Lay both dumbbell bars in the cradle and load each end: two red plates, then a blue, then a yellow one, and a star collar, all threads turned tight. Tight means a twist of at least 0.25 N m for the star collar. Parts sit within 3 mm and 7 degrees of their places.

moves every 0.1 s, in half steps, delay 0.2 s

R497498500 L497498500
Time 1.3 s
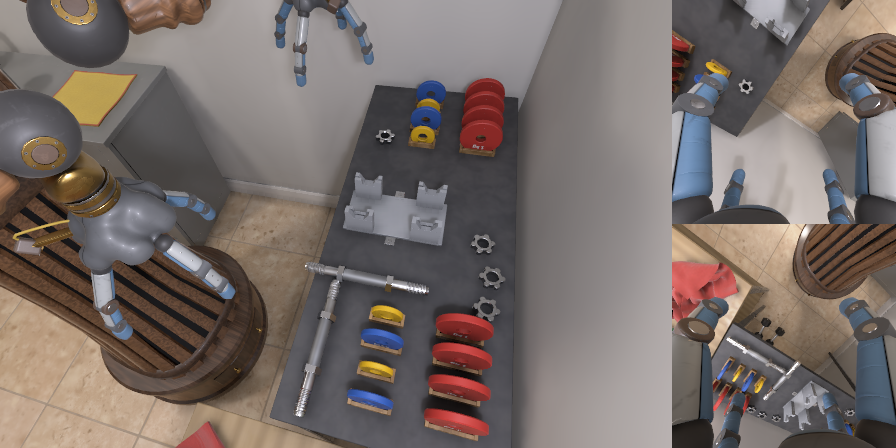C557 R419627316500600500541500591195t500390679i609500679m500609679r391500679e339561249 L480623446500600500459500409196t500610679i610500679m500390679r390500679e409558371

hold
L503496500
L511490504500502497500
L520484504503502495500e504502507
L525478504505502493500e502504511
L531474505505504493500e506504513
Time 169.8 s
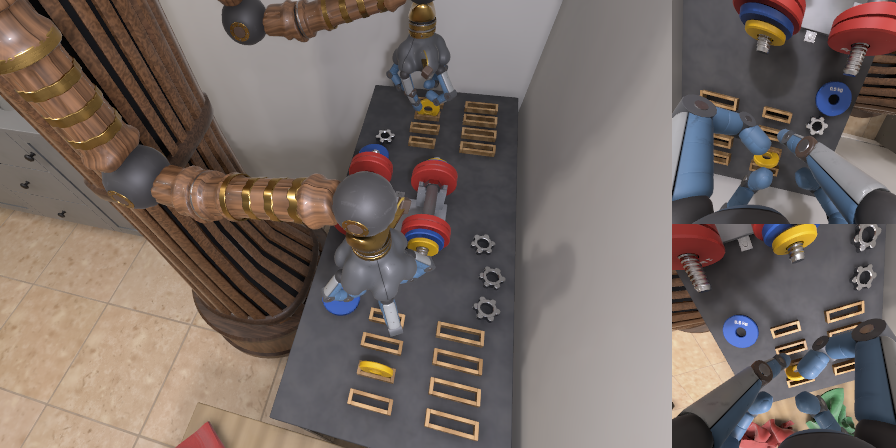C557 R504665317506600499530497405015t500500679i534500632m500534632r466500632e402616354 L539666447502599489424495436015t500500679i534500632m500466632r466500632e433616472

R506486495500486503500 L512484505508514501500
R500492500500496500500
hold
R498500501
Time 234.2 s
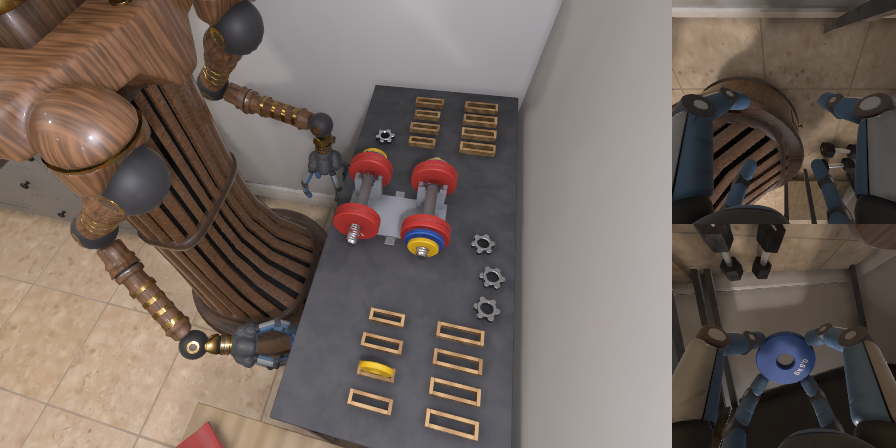C557 R436787328593537508526422556081t500451679i552501679m500552679r451500679e318696383 L463786480496599487587510549136t500578679i577500679m500422679r423500679e373699530

R502454499e500458500 L500458500e500458500
R500458500e500460500 L500460500e500458500
R500460500e501460502 L500460500e500458500
R500456500e500458500 L502458499e500458500
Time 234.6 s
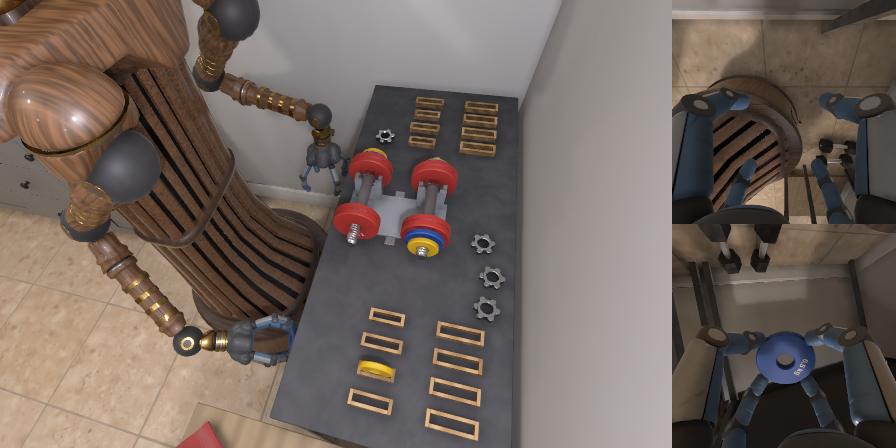C557 R437778328593537508526422556081t500451679i552501679m500552679r451500679e318687383 L463777480496599487587510549136t500578679i577500679m500422679r423500679e373689530

R500456500e500458500 L502458499e500458500
R499456498e500458500 L500458500e500458500
R500458500e500460500 L500460500e500458500
R500460500i475503492r525502491e500460500 L500460500e500458500
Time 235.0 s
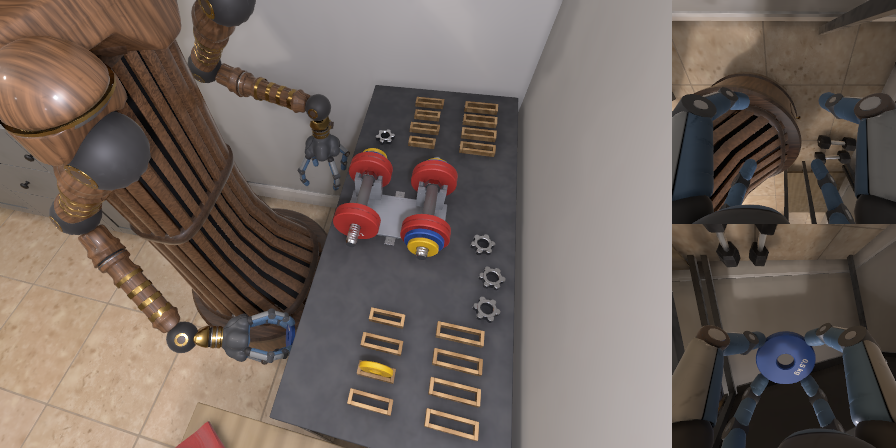C557 R436769329593537508526422556081t500451679i552500679m500552679r451500679e318678383 L463768480496599487587510549136t500578679i577500679m500422679r423500679e373680530

R502460499e503460500 L502460499e500460500
R502456499e500458500 L502458499e500458500
R500456500e500458500 L500458500e500458500
R500458500e500460500 L500460500e500458500
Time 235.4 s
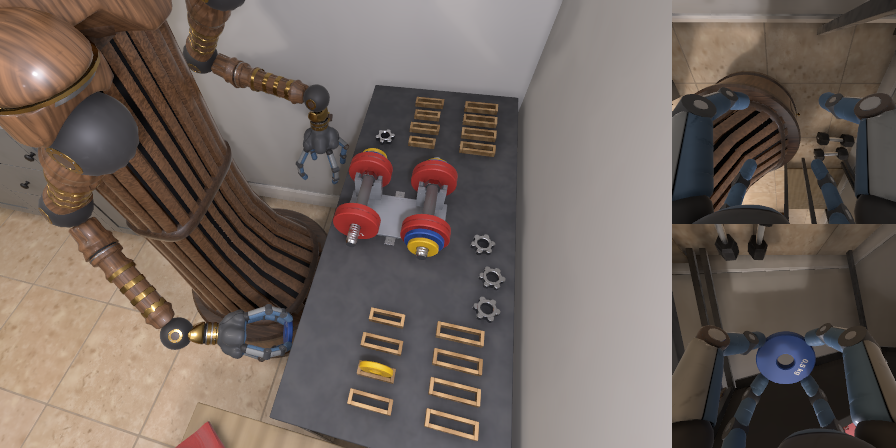C557 R436760328593537508526422556081t500451679i552501679m500552679r451500679e319669383 L463759480496599487587510549136t500578679i577500679m500422679r423500679e373671530

R499460498e501460502 L502460499e500460500
R500456500e500458500 L502458499e500458500
R502456499e500458500 L500458500e500458500
R502458499e500460500 L500460500e500458500
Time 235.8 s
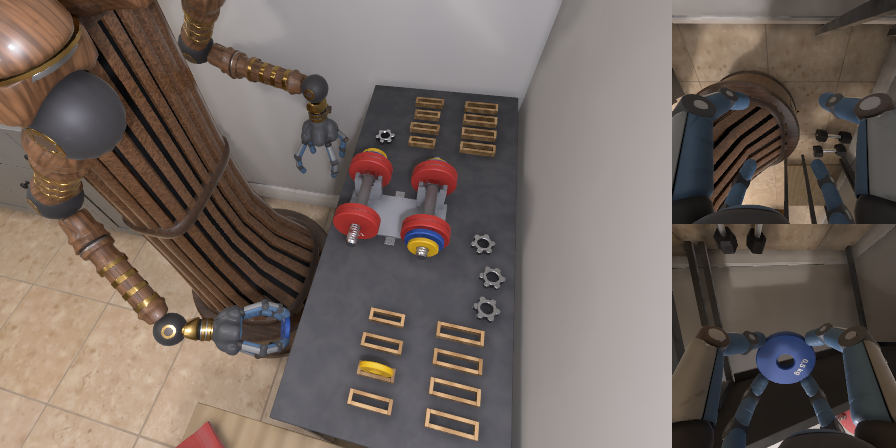C557 R436751328593537508526422556081t500451679i552501679m500552679r451501679e319660383 L463750480496599487587510549136t500578679i577500679m500422679r423500679e373662530

R500458500e500460500 L502458499e500458500
R500458500e500458500 L502458499e500458500
R500456500e500458500 L500458500e500458500
R502456499e500458500 L500458500e500458500
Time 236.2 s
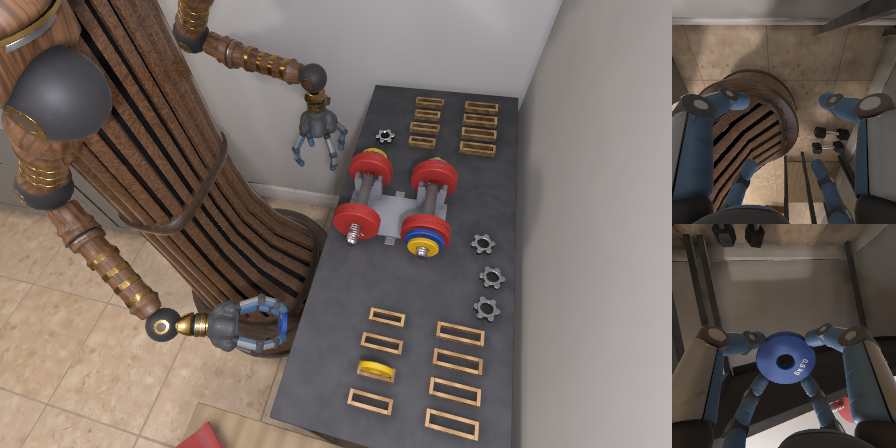C557 R436742329593537508526422556081t500451679i552501679m500552679r451501679e319651383 L463741480496599487587510549136t500578679i577500679m500422679r423500679e373653530

R499456498e500458500 L502456499e500458500
R500456500e500458500 L502458499e500458500
R500458500e500458500 L502460499e500458500
R502456499e500458500 L500458500e500458500
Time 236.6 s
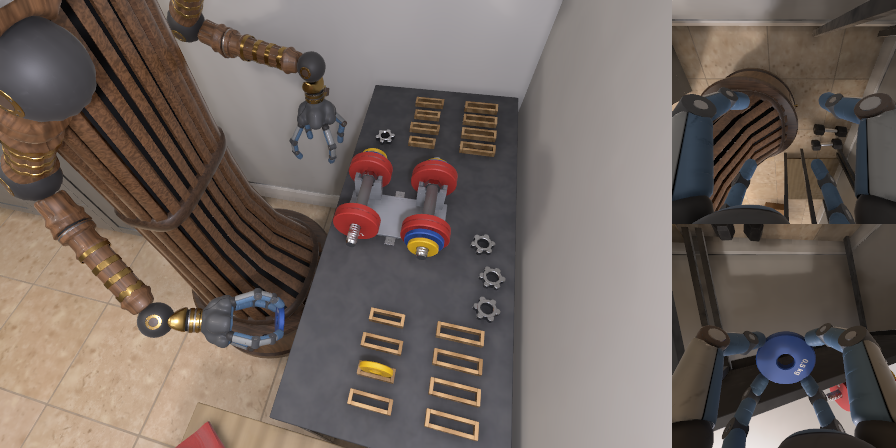C557 R436733328593537508526422556081t500451679i552501679m500552679r451501679e318642383 L463731480496599487587510549136t500578679i577500679m500422679r423500679e373644530

R502458499e501460502 L500458500e500458500
R500458500e501460502 L500460500e500458500
R500458500e500458500 L502460499e500458500
R500456497e500458500 L502458499e500458500
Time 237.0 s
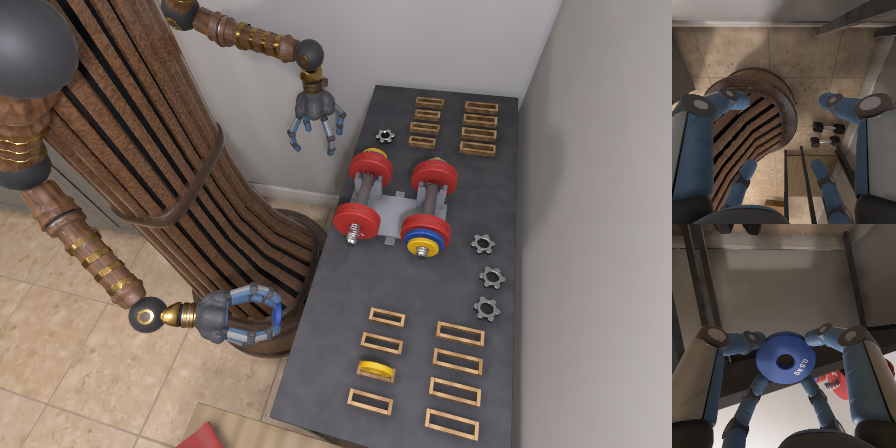C557 R436724329593537508526422556081t500451679i552501679m500552679r451501679e319632383 L463722480496599487587510549136t500578679i577500679m500422679r423500679e373635530

R502456499e500458500 L502458499e500458500
R500458500e500458500 L502458499e500458500
R500460500e502460499 L502462499e499458498
R502466499e504462499 L500466500e500460497
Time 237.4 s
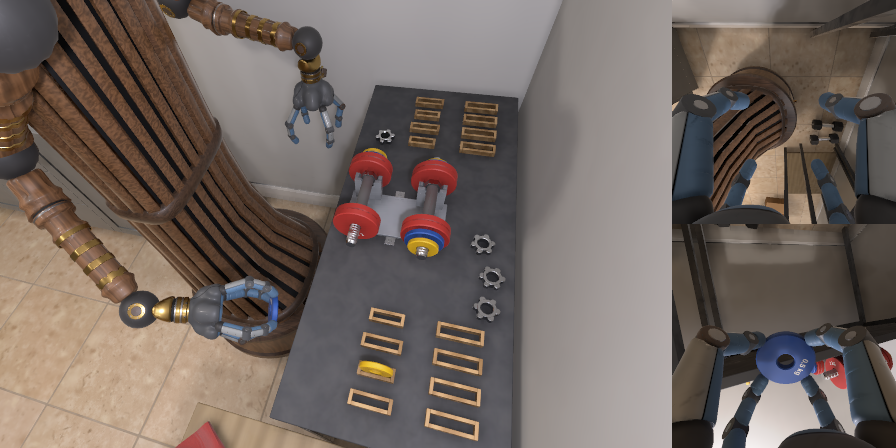C557 R436714328593537508526422556081t500451679i552501679m500552679r451501679e319623383 L463713480496599487587510549136t500578679i577500679m500422679r423500679e373626530

R502472499e504470499 L500472500e500466500
R500478500e503478500 L502480499e500476500
R502484499e500488500 L502488499e500486500
Re500494500 L502492499
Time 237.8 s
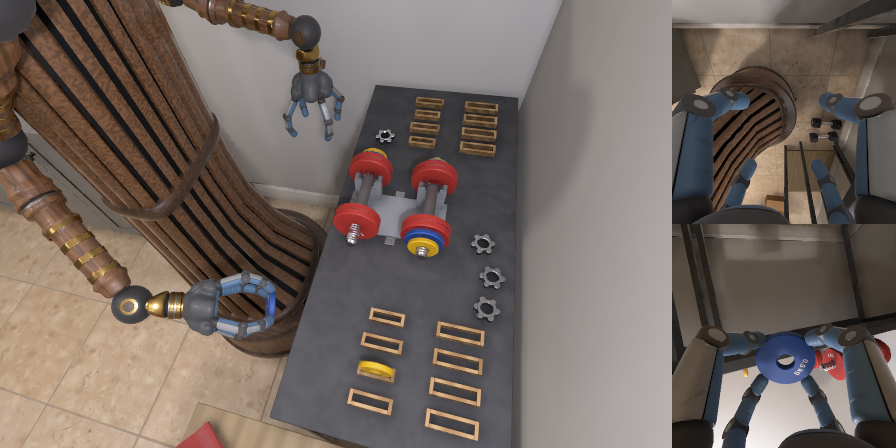C557 R436708329593537508526422556081t500451679i552501679m500552679r451501679e319615383 L463707480496599487587510549136t500578679i577500679m500422679r423500679e373617530

hold
hold
R500486503503498497500
R501474507509496495500
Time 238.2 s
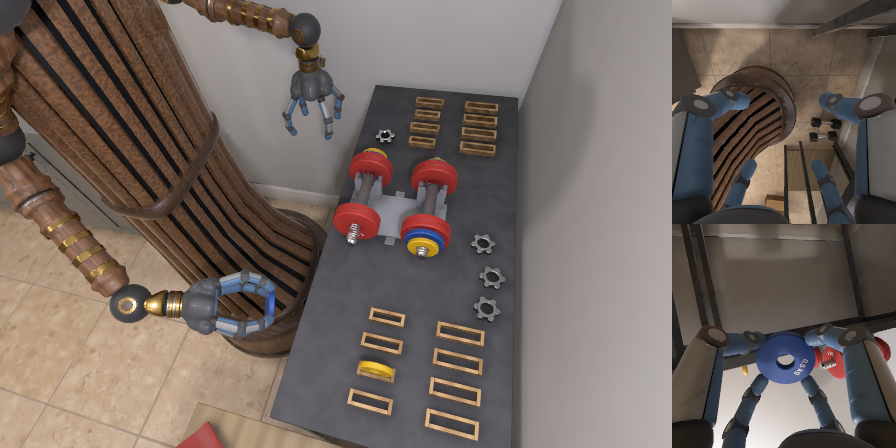C557 R436707328593537508526422556081t500451679i552501679m500552679r451501679e319614383 L463705480496599487587510549136t500578679i577500679m500422679r423500679e373615530

R504456510515494492500
R506442516519490488500e480486477
R507434520523488487500e478484472
R509434522526488488500e479486470
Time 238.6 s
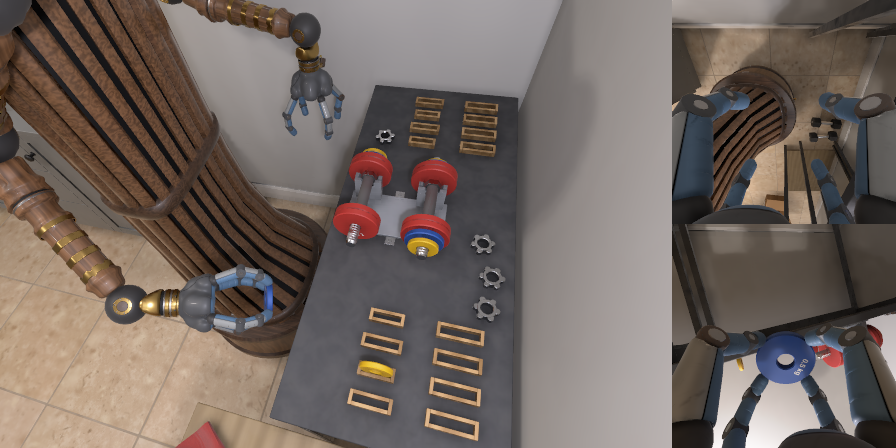C557 R437700331594532514521417551081t500451679i552501679m499552679r451501679e318612381 L463705480496599487587510549136t500578679i577500679m500422679r423500679e373615530

R515442527530486489500e484494461
R522454534534482494500e491502447
R527468540540480497500e499510435
R533476543543478500500
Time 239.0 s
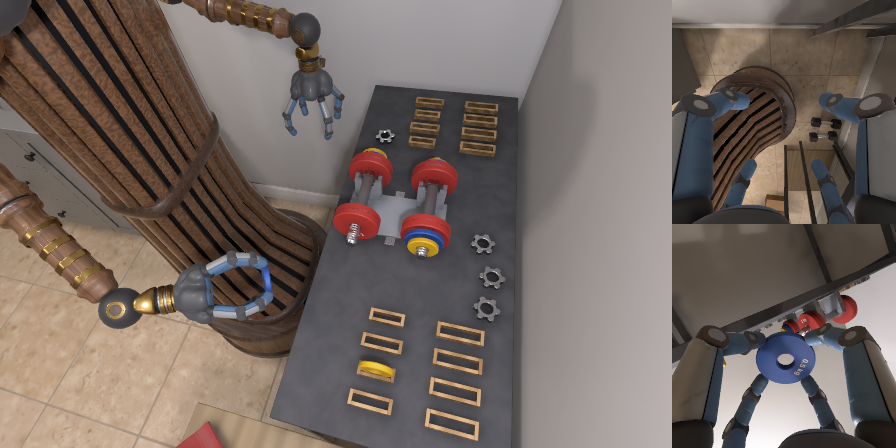C557 R439687337594521529510406533081t500451679i552501679m499552679r451500679e313609374 L463705480496599487587510549136t500578679i577500679m500422679r423500679e373615530

R535480543544476501500
R537482542542476503500
R540486537541474507500
R545488524535472512500
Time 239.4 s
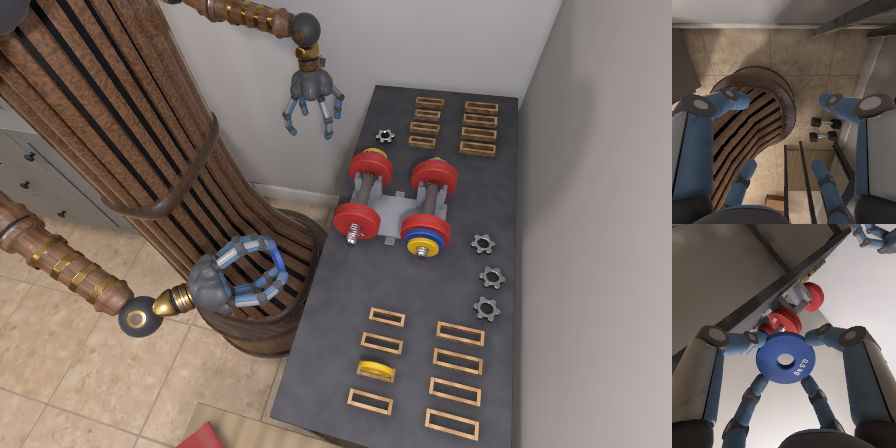C557 R446681347587508549508400503081t500451679i552501679m499552679r451500679e314613360 L463705480496599487587510549136t500578679i577500679m500422679r423500679e373615530

R554494503527470519500
R559500488520470523500
R559504483514470525500
R558502481511472525500
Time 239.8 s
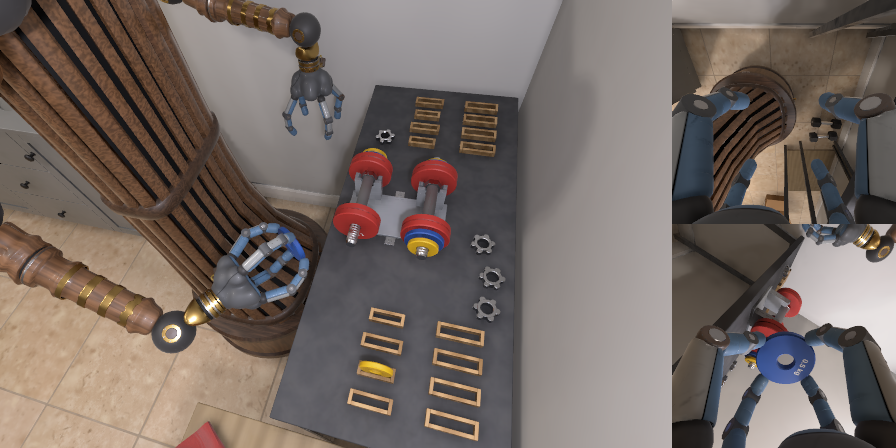C557 R456680351574503567521404482081t500451679i552501679m499552679r451500679e323620342 L463705480496599487587510549136t500578679i577500679m500422679r423500679e373615530

R556502482511472525500
R555502484513474523500
R553504485511476522500
R551504485510476520500e593520442
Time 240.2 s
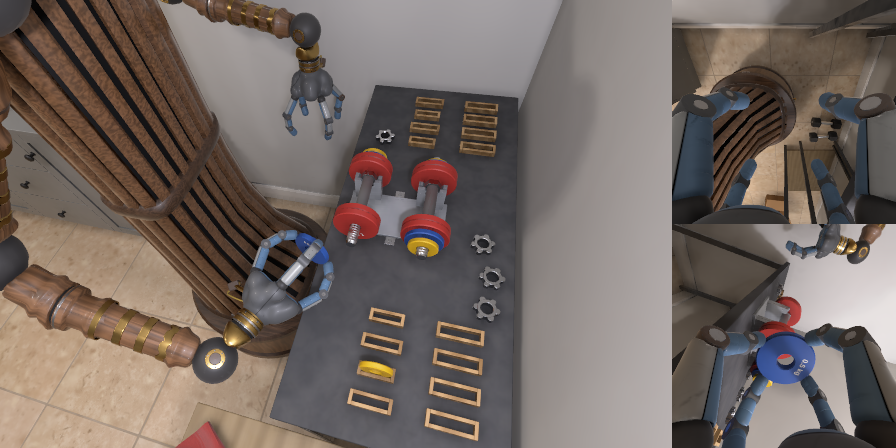C557 R467681348556508583543412480081t500451679i552501679m499552679r451500679e339627322 L463705479496599487587510549136t500578679i577500679m500422679r423500679e373615530

R549502486510476520500e596522458
R549502486510476520500e600530484
R546506494510480518500e594528492
R540508503508484515500e580516488
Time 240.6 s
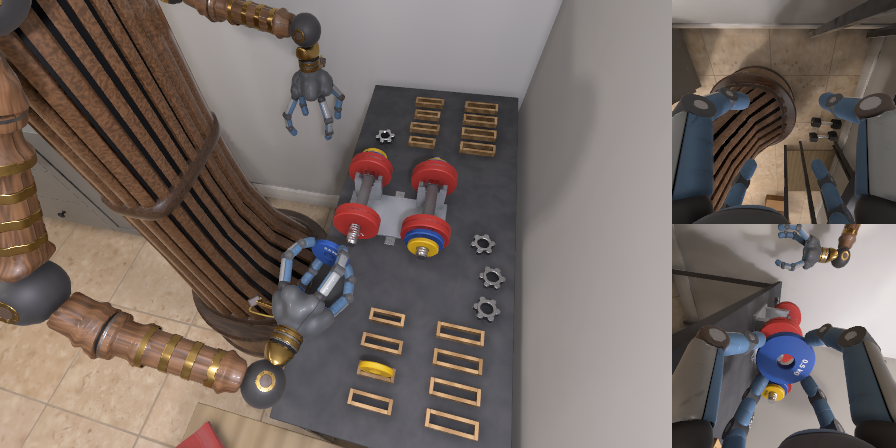C557 R478682344537508593560422483081t500451679i552501679m499552679r451500679e359632310 L463705479496599487587510549136t500578679i577500679m500422679r423500679e373615530

R530510510504490510500
R519510518
R509508516i476502493r525503491
R504504510
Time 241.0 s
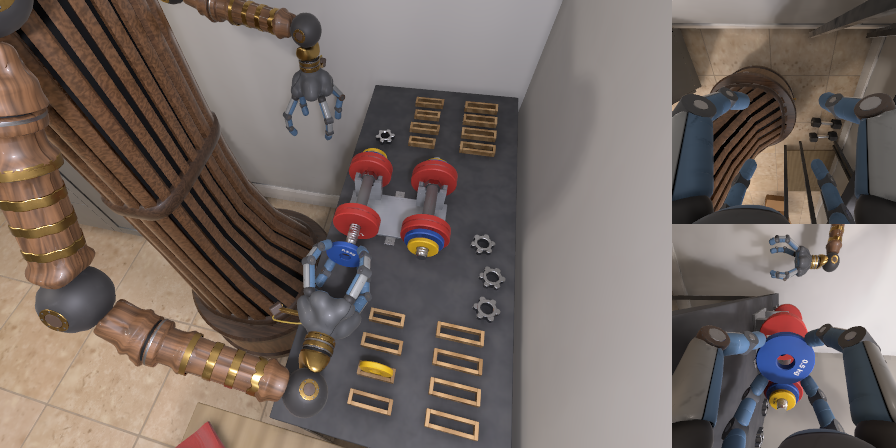C557 R486685346525507596570429487081t500451679i552501679m498552679r451500679e378636308 L464705479496599487587510549136t500578679i577500679m500422679r423500679e373615530

hold
R500498503 L498500501
hold
hold
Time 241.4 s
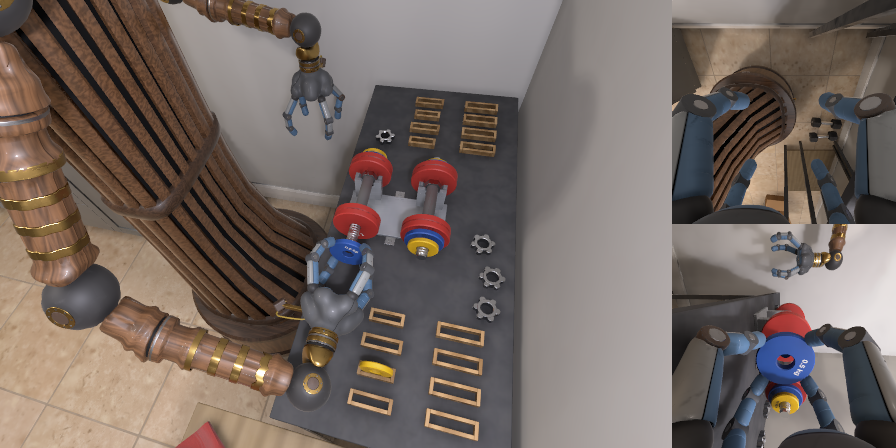C557 R487686347526507596569429487081t500451679i552501679m498552679r451500679e379637309 L463705479496599487587510549136t500578679i577500679m500422679r423500679e373615530

Ri477501493m501474492
hold
R498496501
R497494503
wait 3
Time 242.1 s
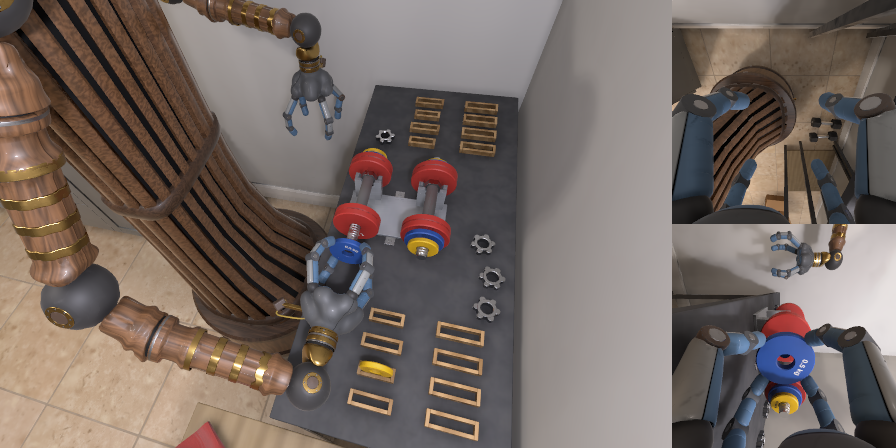C557 R487685348526507596569429487081t500451679i552501679m499552679r451501679e378637309 L463705480496599487587510549136t500578679i577500679m500422679r423500679e373615530

R498498501
R500500503
R500500506
R498500507
R499500508
R499498508
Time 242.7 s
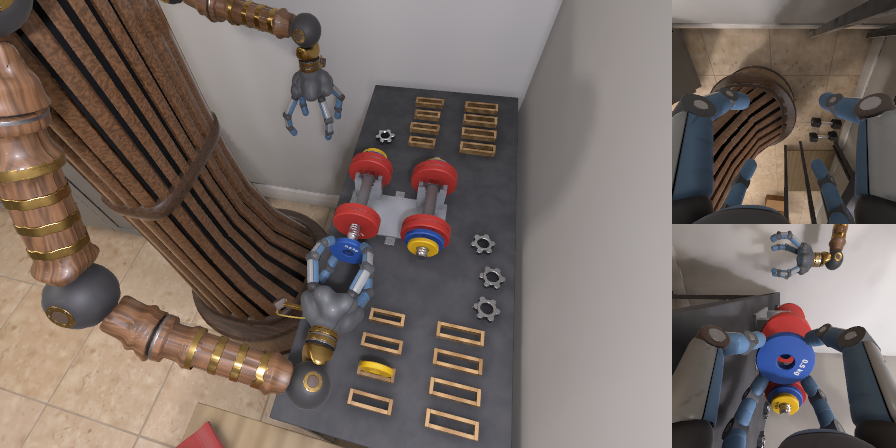C557 R487686348526507596569429486081t500451679i552501679m499552679r451501679e379637310 L463705479496599487587510549136t500578679i577500679m500422679r423500679e373615530

R501498507
hold
hold
R498496501
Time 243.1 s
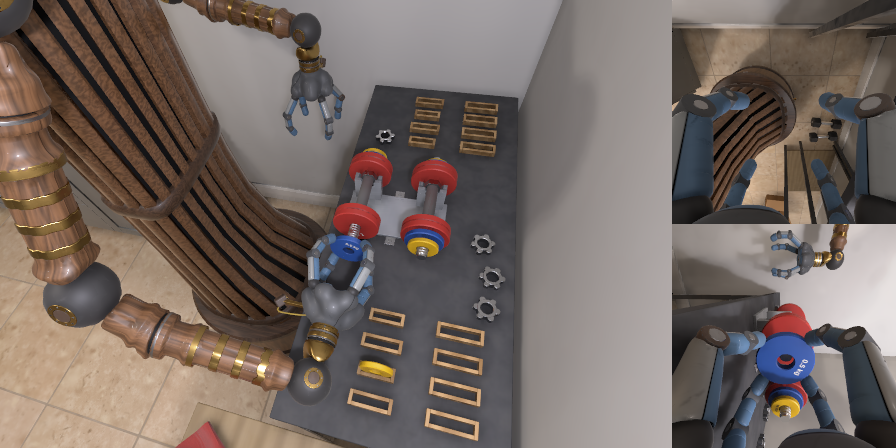C557 R487686350526507596569429486081t500451679i552501679m499552679r451501679e379637310 L463705480496599487587510549136t500578679i577500679m500422679r423500679e373615530

Rm502474491r525504491
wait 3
R497498503
R497496505
R498496507
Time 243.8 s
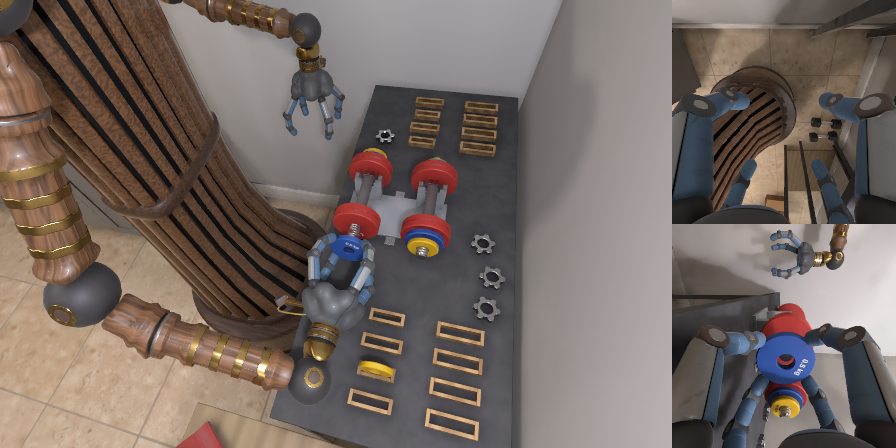C557 R487686350526507596569429487081t500451679i552501679m499552679r451501679e379637310 L463705480496599487587510549136t500578679i577500679m500422679r423500679e373615530

R500496506
R499496508
R499498508
R500498506
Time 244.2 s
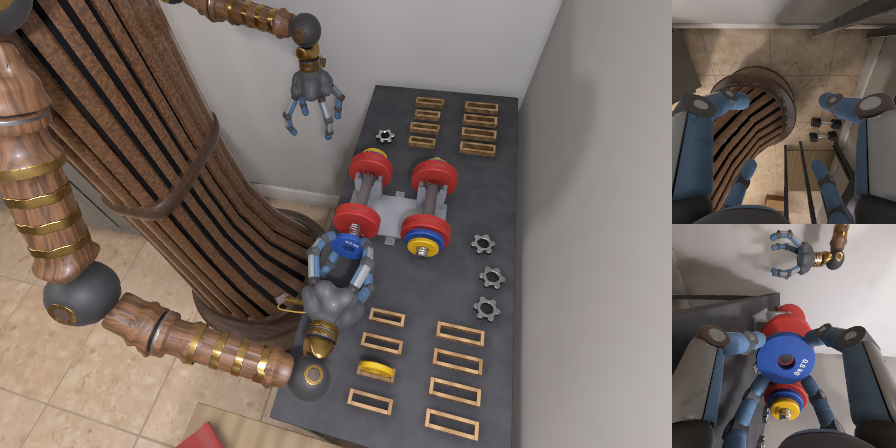C557 R487686351526507596569429486081t500451679i552501679m499552679r451501679e378637311 L463705480496599487587510549136t500578679i577500679m500422679r423500679e373615530

hold
hold
Ri477502493m501474492r524502492
R498496501
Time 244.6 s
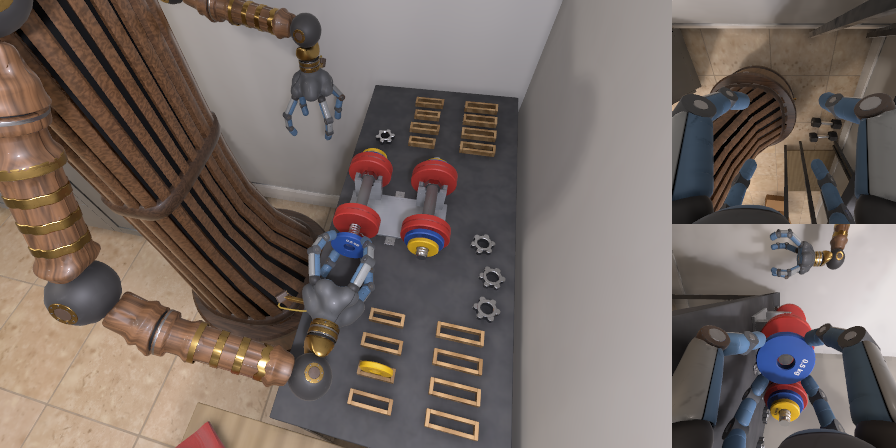C557 R488686352526507596569429486081t500452679i552501679m499552679r451501679e378638311 L463705479496599487587510549136t500578679i577500679m500422679r423500679e373615530

hold
R498496501
R500496503
R498496504
R498496504
hold
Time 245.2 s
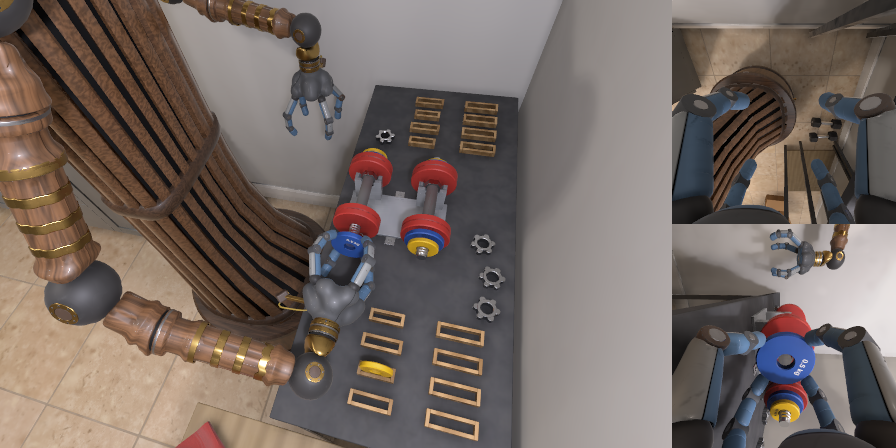C557 R488686352526507596569429487081t500451679i552501679m499552679r451501679e378638311 L463705480496599487587510549136t500578679i577500679m500422679r423500679e373615530

hold
hold
R500496506
R499496508
R501496513
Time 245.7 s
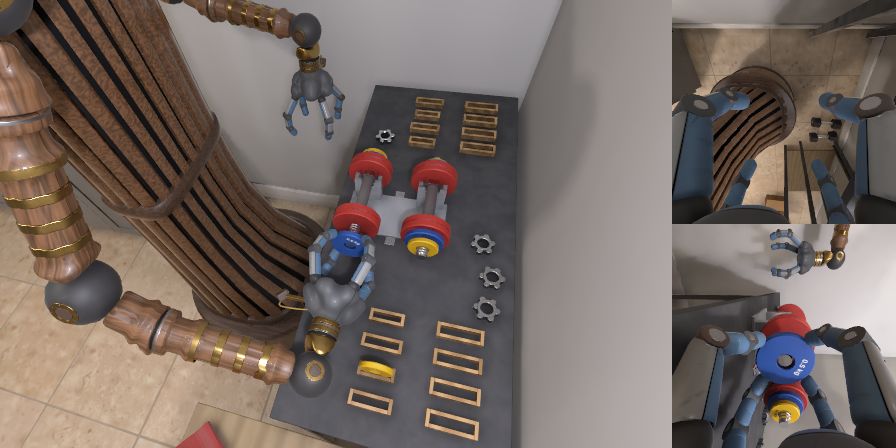C557 R488686353526507596569429487081t500451679i552501679m499552679r451501679e378638312 L463705480496599487587510549136t500578679i577500679m500422679r423500679e373615530

R502496517
R504496520
R504494520
R503496521e501500502
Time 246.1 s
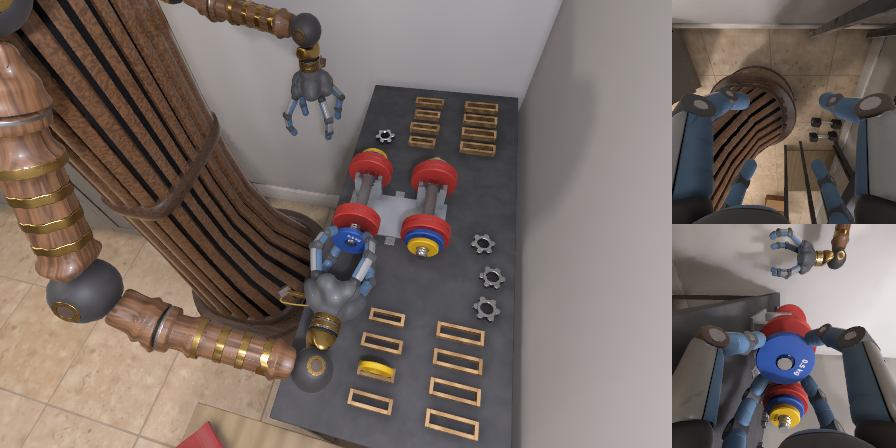C557 R488686355526508596569429487081t500451679i552501679m499552679r450501679e378638313 L463705479496599487587510549136t500578679i577500679m500422679r423500679e373615530

R503496521e501500502
R503496521e501502504
R503496519e502504506
R503496516e501504504
